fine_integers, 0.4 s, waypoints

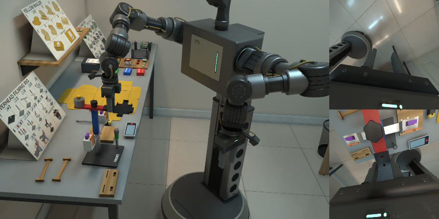R 596 -72 278, 0 0 -100, -67 -74 0, 35. L 419 461 257, 0 0 -100, 100 4 0, 42. Base. Camera 1160 1068 1002, -52 -69 -50, -81 58 4
59602,-7180,27782,-29285,11322,9,3522,41940,46087,25708,21748,22647,-46,4180,0,0,0

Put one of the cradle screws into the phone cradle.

59546,-7181,27674,-29297,11314,16,4922,41961,46083,25701,21795,22558,-64,4180,-58,0,0
